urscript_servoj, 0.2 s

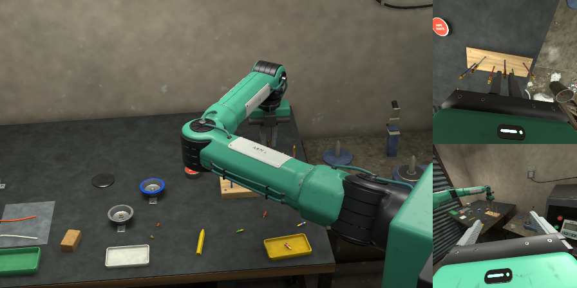R joints 28 22 -1 134 -92 73 -17, 467 -105 393, 29 96 -7, 96 -28 4, 110. L joints 60 84 -62 81 -92 87 32, 493 694 148, 0 0 -100, 59 -81 0, 16. Torso joints 657. Camera -932 -113 1280, 68 47 -57, 54 -84 -4
servoj([0.4945, 0.3874, -0.0160, 2.3375, -1.6061, 1.2744, -0.2931]) # right
rq_move(0) # right
servoj([1.0409, 1.4747, -1.0839, 1.4142, -1.6116, 1.5195, 0.5611]) # left
rq_move(218) # left
set_torso([0.657])

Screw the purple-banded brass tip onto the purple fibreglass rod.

servoj([1.0271, 1.4747, -1.0669, 1.4149, -1.6129, 1.5223, 1.0930]) # left
